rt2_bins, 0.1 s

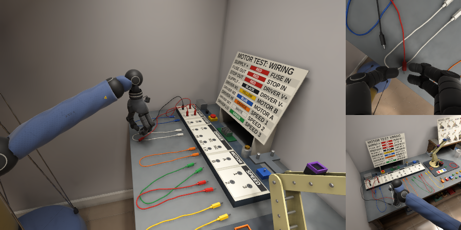R 680 -94 53, 1 -4 -100, 51 -86 3, 19, tips 0 -22 159, 15 20 160, -15 20 160. Base. Camera 543 -840 538, 34 81 -47, 92 -39 0

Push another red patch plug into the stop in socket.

0 128 128 128 128 128 128 223 128 128 128 128 128 128 128 128 128 128 128 128
